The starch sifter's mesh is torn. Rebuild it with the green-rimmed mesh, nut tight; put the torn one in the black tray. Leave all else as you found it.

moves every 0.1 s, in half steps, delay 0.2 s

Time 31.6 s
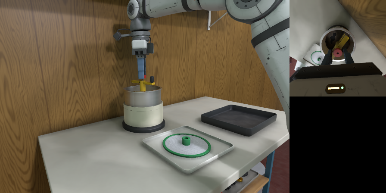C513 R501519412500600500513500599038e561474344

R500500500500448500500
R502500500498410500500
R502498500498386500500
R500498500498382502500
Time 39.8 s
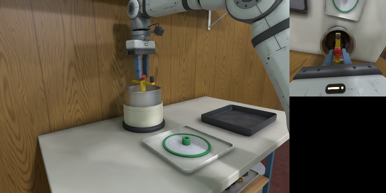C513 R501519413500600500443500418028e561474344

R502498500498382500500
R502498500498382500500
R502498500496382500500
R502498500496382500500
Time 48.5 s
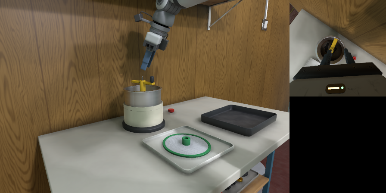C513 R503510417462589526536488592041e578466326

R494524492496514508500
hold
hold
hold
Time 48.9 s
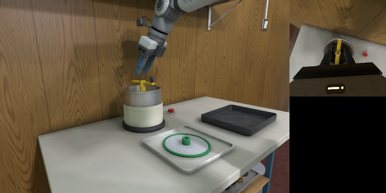C513 R499515413459586530558500582041e580465323

hold
R502520500
R502540498
R500550498
R500546498
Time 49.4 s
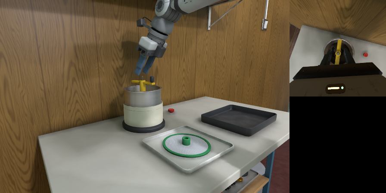C513 R500516413458586530557500582041e580465323

R500538500
R500526500
R500512500
hold
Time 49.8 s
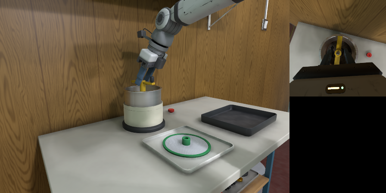C513 R500525413458586529557500582041e580465323

hold
hold
R500500500500500500474
hold
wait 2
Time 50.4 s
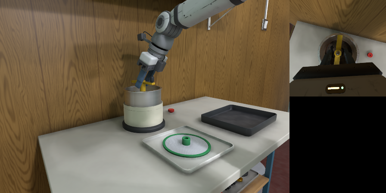C513 R499527413458586530557500582041e579465323

hold
hold
hold
hold
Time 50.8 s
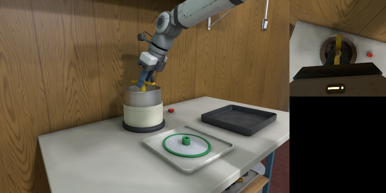C513 R499527413458586530557500582021e579465323

R500498500500500500493
R500498500500500500504
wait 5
R502476500
R500452500
R500432500
R500428500
R500424502
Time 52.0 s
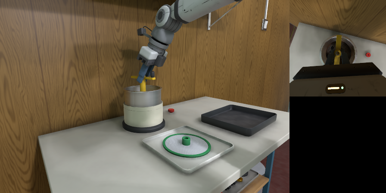C513 R500521413458586530557500582021e580465323

R500424502
R498428502
R502434500
R514450502500498500500
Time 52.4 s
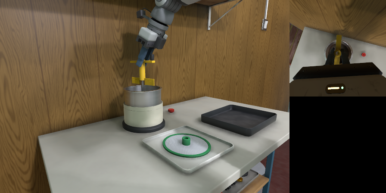C513 R500506413458586529557500582021e580465323

R534470507502494498500
R564492512504488496500
R590510513504484496500
R606524515506482496500
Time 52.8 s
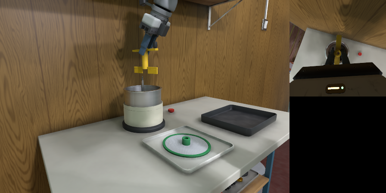C513 R504497414458586529555498583021e580465323

R606538515506480494500
R600552515506480494500
R588564513504484494500
R560572508504490496500
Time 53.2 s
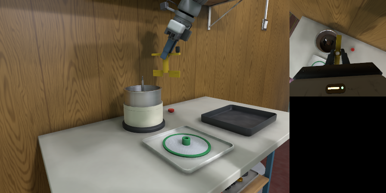C513 R524503417457586527543493590021e586464318

R528574501502494498500
R504584496
R494592494
R490600492
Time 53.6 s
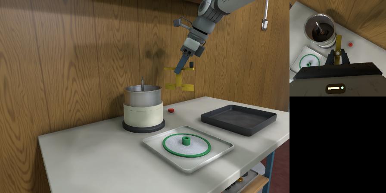C513 R534517418457586526537490592021e588464315

R490596492
R492582494
R494560496
R498532496
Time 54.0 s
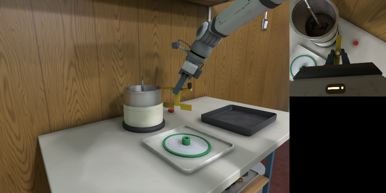C513 R532539417457586526537490592021e587464318

R500512498
hold
hold
hold
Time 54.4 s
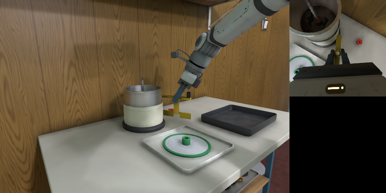C513 R532543417457586526537491592021e586464318

R500500500
R498504500
R496508500
R494510500
R496510500
R496510498
R496512498
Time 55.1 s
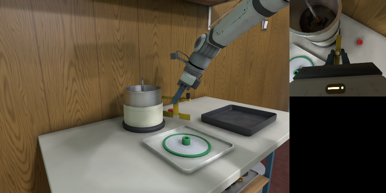C513 R531544417457586526537490592021e586464319

R496512500
R496510500
R498508500
R498508498
